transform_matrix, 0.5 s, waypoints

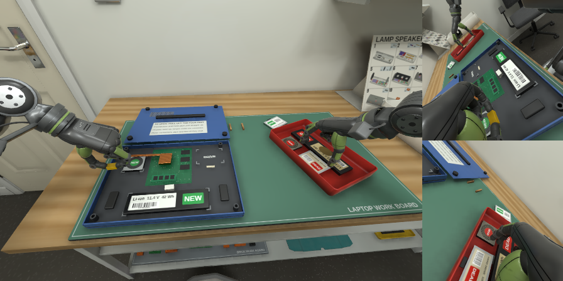R 405 -359 844, 2 1 -100, 97 23 2, 83, tips 15 -2 124, 24 96 126, 7 96 125, -10 41 65, -22 40 58. L 405 203 854, 1 -1 -100, 5 100 -1, 10, tips 18 -29 107, 18 -63 108, 6 -45 63, -10 -43 55, -22 -42 50. Base. Head -7 43. Camera 102 -11 1204, 73 -9 -68, -12 -99 0
right matrix: -0.234 0.972 0.019 0.405 0.972 0.234 0.014 -0.359 0.010 0.022 -1.000 0.844; gripper: 0.083; thumb: 0.015 -0.002 0.124; index: 0.024 0.096 0.126; middle: 0.007 0.096 0.125; ring: -0.010 0.041 0.065; little: -0.022 0.040 0.058
left matrix: -0.999 0.046 0.005 0.405 0.046 0.999 -0.009 0.203 -0.006 -0.009 -1.000 0.854; gripper: 0.010; thumb: 0.018 -0.029 0.107; index: 0.018 -0.063 0.108; middle: 0.006 -0.045 0.063; ring: -0.010 -0.043 0.055; little: -0.022 -0.042 0.050
base: 0.000 0.000 0.000
head: -0.124 0.751

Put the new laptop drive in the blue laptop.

right matrix: 0.333 0.943 0.018 0.492 0.943 -0.333 0.008 -0.347 0.013 0.015 -1.000 0.851; thumb: 0.015 -0.003 0.124; index: 0.024 0.097 0.125; ring: -0.010 0.041 0.066; little: -0.021 0.040 0.059
left matrix: -0.999 0.046 0.004 0.406 0.046 0.999 -0.010 0.203 -0.005 -0.010 -1.000 0.854; gripper: 0.000; thumb: 0.018 -0.037 0.103; index: 0.020 -0.053 0.103; little: -0.022 -0.042 0.051
